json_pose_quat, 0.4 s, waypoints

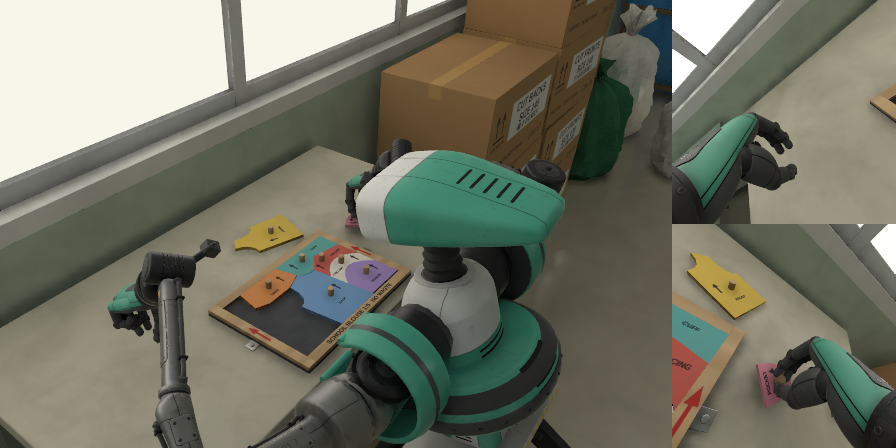R 492 -341 51, 0 0 -100, 99 -12 0, 6, tips 15 37 124, 25 58 126, 7 59 125, -10 40 61, -21 40 56. L 502 310 131, 0 0 -100, -100 0 0, 22, tips 15 -29 125, 24 -66 126, 6 -66 125, -10 -40 66, -22 -39 60. Base. Camera -221 767 891, 48 -68 -55, -81 -59 1
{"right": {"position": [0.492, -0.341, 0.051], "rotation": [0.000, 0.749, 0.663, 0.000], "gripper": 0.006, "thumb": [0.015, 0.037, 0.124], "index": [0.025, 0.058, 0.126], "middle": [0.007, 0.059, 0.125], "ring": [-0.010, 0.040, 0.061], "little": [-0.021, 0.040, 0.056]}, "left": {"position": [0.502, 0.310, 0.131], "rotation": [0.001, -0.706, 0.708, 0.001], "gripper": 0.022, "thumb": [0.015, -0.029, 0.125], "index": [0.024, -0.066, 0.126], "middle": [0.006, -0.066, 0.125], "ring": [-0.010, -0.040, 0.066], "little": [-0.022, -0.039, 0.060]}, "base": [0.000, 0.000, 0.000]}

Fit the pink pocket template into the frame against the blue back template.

{"right": {"position": [0.484, -0.281, 0.075], "rotation": [-0.001, 0.856, 0.517, -0.003], "gripper": 0.000, "thumb": [0.016, 0.043, 0.123], "index": [0.023, 0.053, 0.124], "middle": [0.006, 0.056, 0.124], "ring": [-0.010, 0.041, 0.058], "little": [-0.021, 0.041, 0.053]}, "left": {"little": [-0.021, -0.039, 0.059]}}
